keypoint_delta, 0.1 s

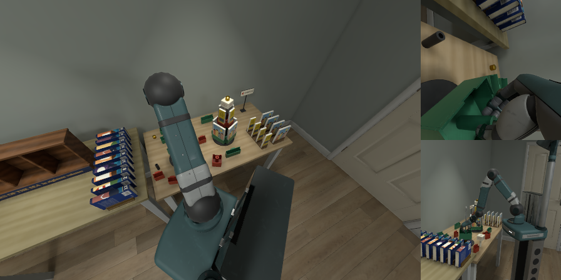R -212 740 549, 26 90 36, -83 2 55, 14, tips 15 31 124, 20 59 125, 5 61 124. Base. Head -62 50. Camera 873, 0 77 64, 100 0 0

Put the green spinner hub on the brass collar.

R500520499488500508512499493t502522492i500488495m500490495 B500500500 E500500
